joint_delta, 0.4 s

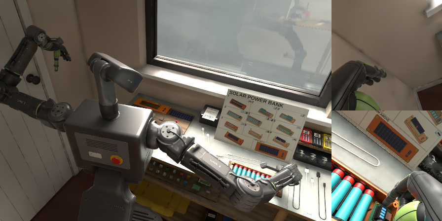R joints 110 119 -123 75 110 -42 -42, 220 -711 32, 1 0 -100, 98 -22 1, 13, tips 15 28 124, 16 67 125, 7 45 63, -10 42 56, -22 42 51. L joints 110 83 -68 102 89 -96 18, 400 445 395, 0 0 -100, -100 0 0, 96, tips 15 12 123, 21 -106 124, 4 -106 125, -13 -107 122, -28 -104 102. Torso joints 392. Base. Camera -596 -346 1006, 77 17 -62, 24 -97 3

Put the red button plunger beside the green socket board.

R490502515507496495508501t500498500i499501500m500498507r500499508l501499505
